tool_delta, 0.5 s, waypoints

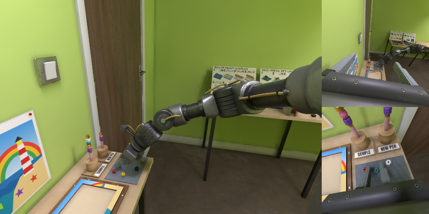R -162 490 588, -63 77 13, 20 0 98, 24. L -316 21 179, 21 24 95, 97 9 -24, 110. Camera 524, 1 37 93, 100 -2 0

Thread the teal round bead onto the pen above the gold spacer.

R493501511500500500500 L500501500500500500500
